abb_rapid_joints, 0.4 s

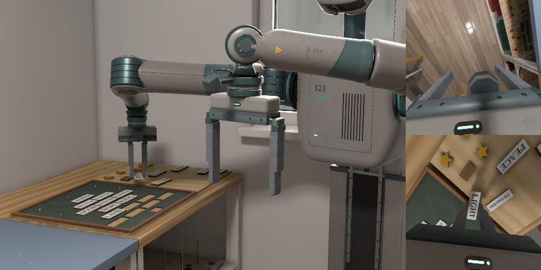R joints 98 39 103 107 -90 -71 -15, 143 -747 52, 0 -1 -100, -76 65 -1, 29. L joints 103 18 -90 70 100 -98 53, 709 92 272, 0 0 -100, 0 -100 0, 128. Torso joints 672. Camera 1659 751 572, -77 -61 -18, -62 78 0
T_ROB_R: MoveAbsJ [98.1,39.2,103.4,106.7,-90.2,-70.6,-15.1], vmax, fine, tool0;
T_ROB_R: g_MoveTo 29.3;
T_ROB_L: MoveAbsJ [102.7,17.7,-89.5,69.6,99.8,-98.1,52.7], vmax, fine, tool0;
T_ROB_L: g_MoveTo 128.0;
Set_torso [672.3];

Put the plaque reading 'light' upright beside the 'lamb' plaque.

T_ROB_R: MoveAbsJ [98.4,26.7,105.6,114.6,-89.0,-69.4,-67.0], vmax, fine, tool0;
T_ROB_R: g_MoveTo 22.4;
T_ROB_L: MoveAbsJ [102.7,17.7,-89.5,69.8,99.9,-98.1,52.8], vmax, fine, tool0;
